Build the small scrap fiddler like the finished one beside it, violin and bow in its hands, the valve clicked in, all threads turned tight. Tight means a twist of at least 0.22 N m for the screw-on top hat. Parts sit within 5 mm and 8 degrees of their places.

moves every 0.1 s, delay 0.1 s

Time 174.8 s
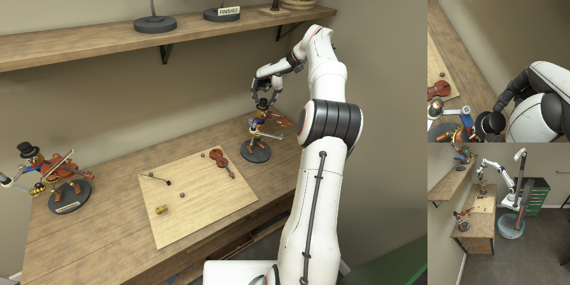C545 R556620439502600499415502552022t515535677i528594678m510563598r486559589l469557580e558564327 E500545

Rt487511500i512490500
Rt497510500i502490499
Rt506511499i495489498
Rt509511499i493489497
Rt510507500i495493498
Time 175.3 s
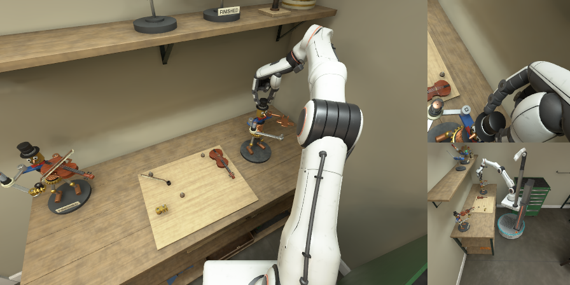C545 R556620439502600499415502552003t501548677i541581678m510563598r486559589l469557580e558564327 E500545

Rt511506499i495494497
Rt512505499i494494497
Rt513505498i492495497
Rt514506498i491494497
R500499498t515507498i491494497
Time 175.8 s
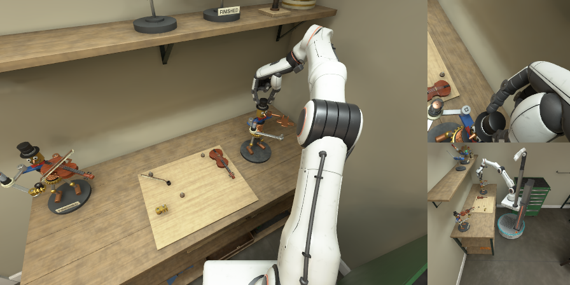C545 R556620439502600499415502552010t507543677i536586678m510563598r486559589l469557580e558564327 E500545

Rt514509498i491492497
Rt514510497i493491497
Ri495490497
Rt505499499i496502499
Rt502496500i498504500
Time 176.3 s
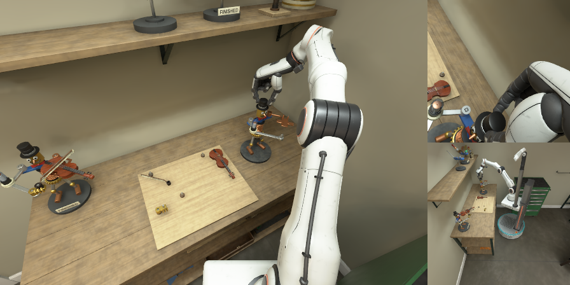C545 R556620438502600499415502552017t520539677i522590678m510563598r486559589l469557580e558564327 E500545

Rt500496500i500505500
R500499499t494498500i507502500
Rt486503500i515498500
Rt480508500i519492500
Rt483510500i516490500
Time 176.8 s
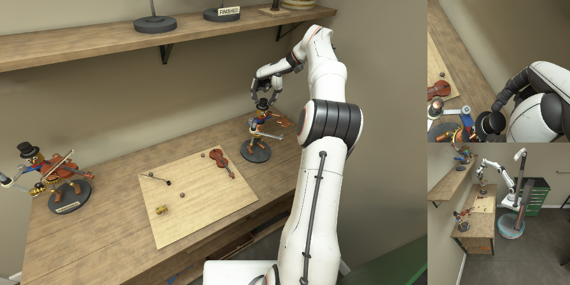C545 R556620439502600499415502552020t511537677i533593678m510563598r486559589l469557580e558564327 E500545

Rt493510499i506490499
Rt503511499i497490498
Rt509512499i493489497
Rt510507500i494492498
Rt510506500i495493498
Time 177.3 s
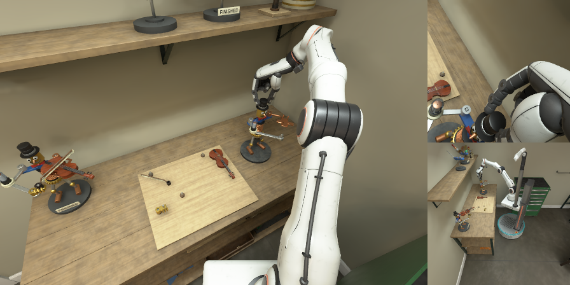C545 R556620439502600499415502552003t501548676i541582677m510563598r486559589l469557580e558564327 E500545

Rt511506500i494494498
Rt512506499i493494497
Rt514506498i492494497
Rt515507498i491494497
Rt515508498i491493497
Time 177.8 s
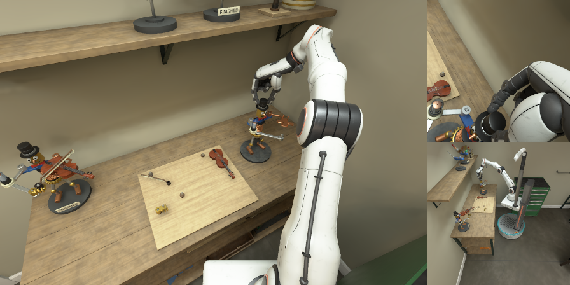C545 R556620439502600499415502552011t508542677i534587678m510563598r486559589l469557580e558564327 E500545

Rt514510497i492491497
Rt512511497i494490497
Rt506500499i495501499
Rt504497500i498504500
Rt502496500i500505500
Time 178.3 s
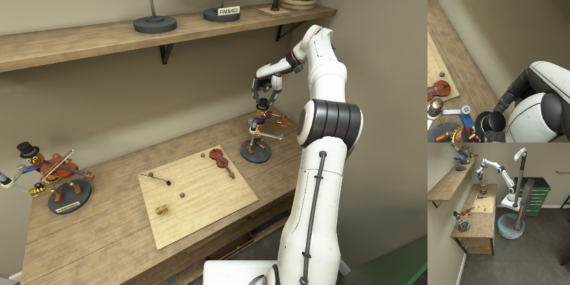C545 R556620439502600499415502552018t521538677i522591678m510563598r486559589l469557580e558564327 E500545

Rt497497500i504503500
Rt488500500i511500500
Rt481506500i517494500
Rt481510500i518490500
Rt489510499i510490499
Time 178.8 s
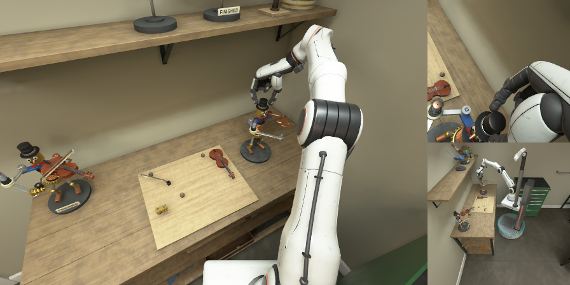C545 R556620439502600499415502552018t507538677i537592678m510563598r486559589l469557580e558564327 E500545

Rt500511499i501490498
Rt507512499i494489498
Rt509511499i493489497
Rt510507500i495493498
Rt511506500i495494498
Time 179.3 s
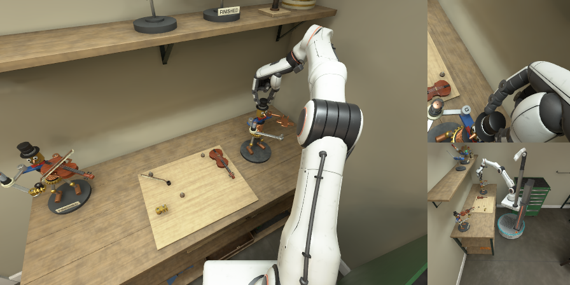C545 R556620438502600499415502552003t502548676i540582677m510563598r486559589l469557580e558564327 E500545

Rt512505499i493495497
Rt513505498i492495497
Rt514506498i491494497
Rt515508498i491493497
Rt515509497i492492497
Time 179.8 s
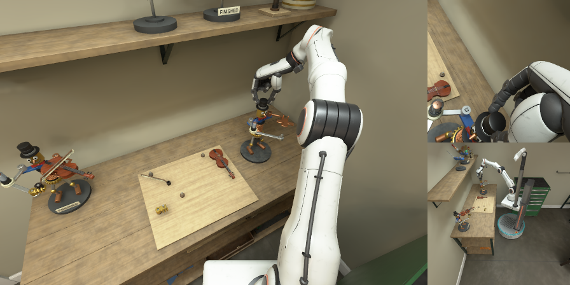C545 R556620439502600499415502552013t510541677i532588678m510563598r486559589l469557580e558564327 E500545

Rt513511497i493491497
Rt511512497
Rt504499500i497502500
Rt502496500i499505500
Rt499496500i501505500
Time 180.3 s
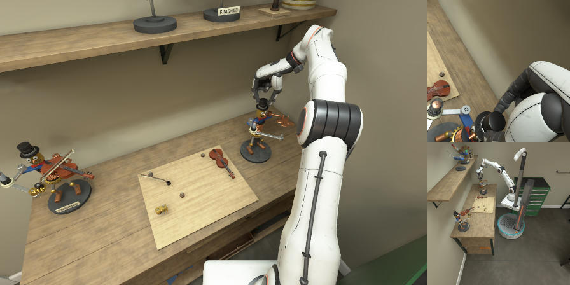C545 R556620439502600499415502552018t521538677i522592678m510563598r486559589l469557580e558564327 E500545

Rt492498500i508502500
Rt484503500i516497500
Rt480509500i519491500
Rt485511499i513490499
Rt495511499i504490499
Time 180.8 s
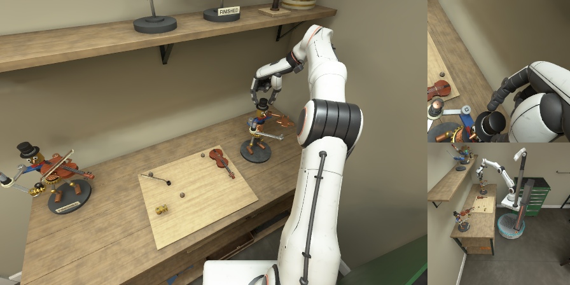C545 R556620439502600499415502552014t503540677i541589678m510563598r486559589l469557580e558564327 E500545

Rt505511499i497489498
Rt509511499i494488497
Rt510507500i495492498
Rt510506500i494494498
Rt511505500i493494498
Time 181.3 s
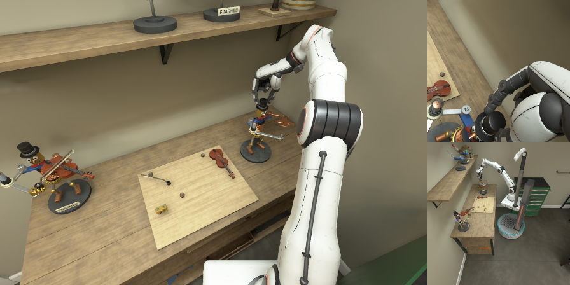C545 R556620439502600499415502552003t502548676i541582677m510563598r486559589l469557580e558564327 E500545

Rt512505499i492495497
Rt514506498i492495497
Rt515507498i491494497
Rt515508497i491493497
Rt514510497i492491497
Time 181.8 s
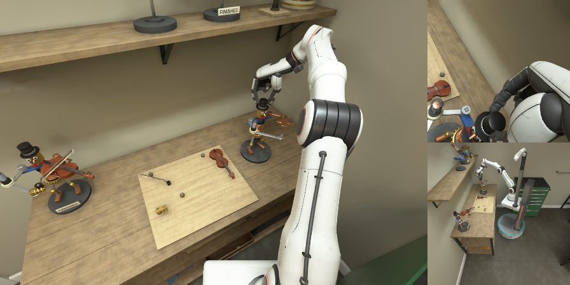C545 R556620439502600499415502552014t512541677i530589678m510563598r486559589l469557580e558564327 E500545

Rt512512497i495490497
Rt505500500i496501500
Rt503497500i499504500
Rt501496500i500504500
Rt495497500i505503500
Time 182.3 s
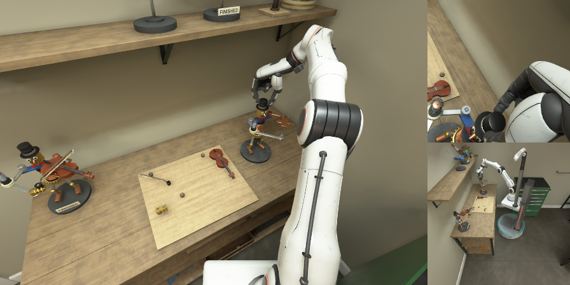C545 R556620438502600499415502552020t521537677i522593678m510563598r486559589l469557580e558564327 E500545

Rt487501500i513499500
Rt481507500i518493500
Rt482510499i517490499
Rt491511499i508490499
Rt501511499i499490498
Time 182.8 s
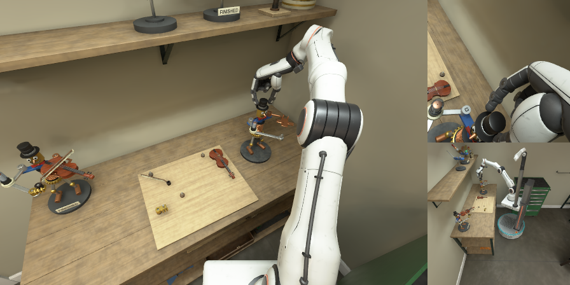C545 R556620439502600499415502552011t500542677i543587678m510563598r486559589l469557580e558564327 E500545

Rt508512500i493489498
Rt511508500
Rt510506500i495493498
R500500499t511505499i495494497
Rt511506499i493494497
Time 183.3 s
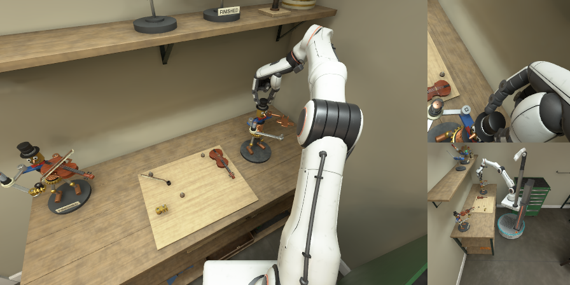C545 R556620439502600499415502552005t503547677i540582678m510563598r486559589l469557580e558564327 E500545

Rt513506498i491495497
Rt514506498i491494497
Rt515508498i491493497
Rt514510497i492492497
Rt513511497i494491497
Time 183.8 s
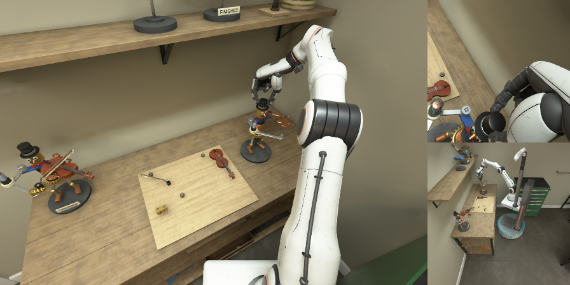C545 R556620439502600499415502552015t514540677i528589678m510563598r486559589l469557580e558564327 E500545

Rt506500499i495501500
Rt504498500i498503500
Rt502496500i499505500
Rt498497500i502503500
Rt490499500i510500500
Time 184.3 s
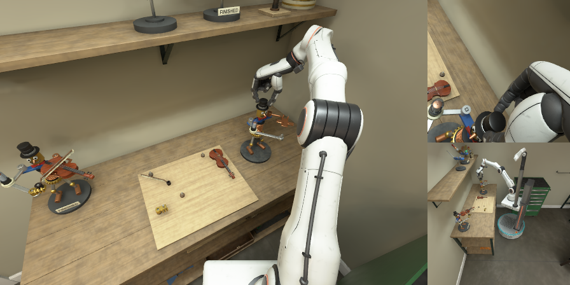C545 R556620438502600499415502552021t522536677i522594678m510563598r486559589l469557580e558564327 E500545

Rt482504500i517495500
Rt480509500i518491500
Rt487511499i512491499
Rt498511499i503490499
Rt507512499i496489498
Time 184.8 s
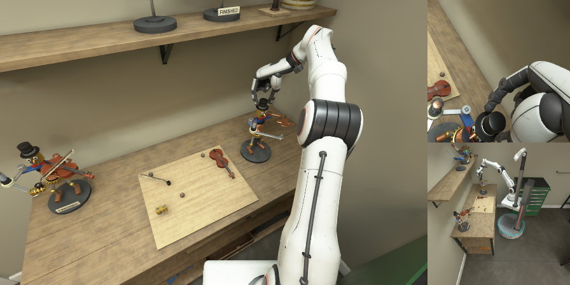C545 R556620439502600499415502552008t499545676i543585677m510563598r486559589l469557580e558564327 E500545

Rt509511499i493489497
Rt510507500i494493498
Rt510506500i494493498
Rt512505499i494494497
Rt513505499i492494497
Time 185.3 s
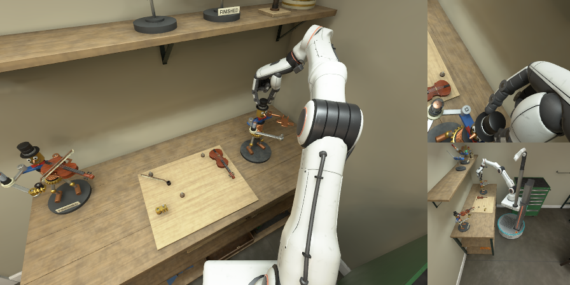C545 R556620439502600499415502552005t503546677i539583678m510563598r486559589l469557580e558564327 E500545

Rt514506498i491494496
Rt515507498i490494497
Rt515509497i491492497
Rt514511497i493491497
Ri496490497
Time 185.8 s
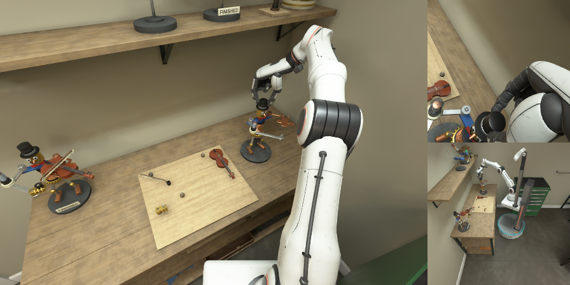C545 R556620439502600499415502552016t517539677i526590678m510563598r486559589l469557580e558564327 E500545

Rt504499500i497502500
Rt502496500i499504500
Rt500496500i500504500
Rt494498500i507502500
Rt485502500i514498500
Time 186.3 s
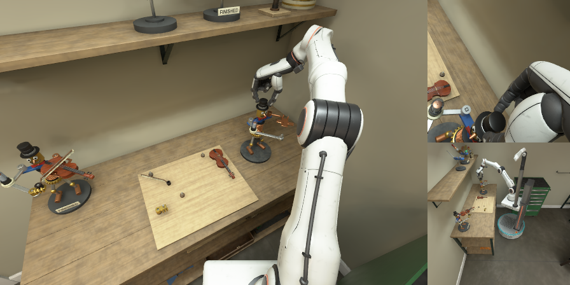C545 R556620438502600499415502552022t522536677i522594678m510563598r486559589l469557580e558564327 E500545

Rt480508500i519493500
Rt483510500i516491500
Rt493510499i506490499
Rt503511499i497489498
Rt509512499i493488497
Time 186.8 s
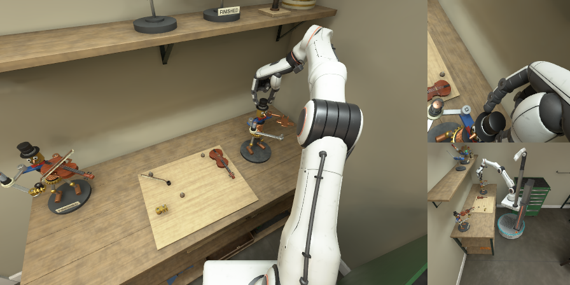C545 R556620439502600499415502552006t500546677i543584677m510563598r486559589l469557580e558564327 E500545

Rt510507500i494492498
Rt510506500i495493498
Rt511505499i494494497
Rt512505499i493494497
Rt514506498i492494497
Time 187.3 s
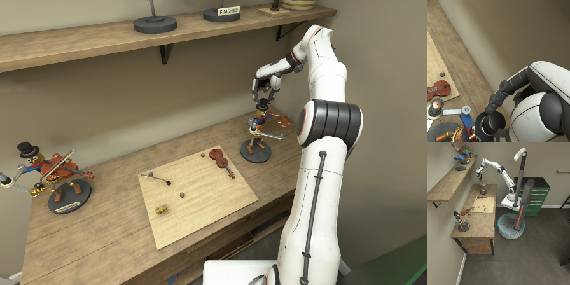C545 R556620439502600499415502552007t504545677i538584678m510563598r486559589l469557580e558564327 E500545

Rt515507498i491494497
Rt515508498i491493497
Rt514510497i492492497
Rt512511497i494490497
Rt506500499i495501499
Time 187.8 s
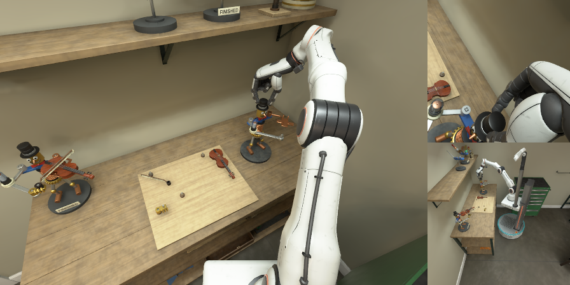C545 R556620439502600499415502552016t517539677i525590678m510563598r486559589l469557580e558564327 E500545

Rt504497500i498503500
Rt502496500i500504500
Rt497497500i504503500
Rt488500500i511500500
Rt481506500i518495500
